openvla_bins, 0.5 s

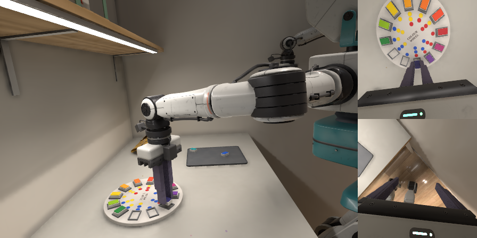R 547 -113 1106, 8 97 21, 85 -18 49, 128. L -38 221 619, 8 97 21, 60 -22 77, 19. Camera 1165, -8 -97 -21

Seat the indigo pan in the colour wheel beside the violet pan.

128 128 128 128 128 128 255 129 138 130 128 128 128 26
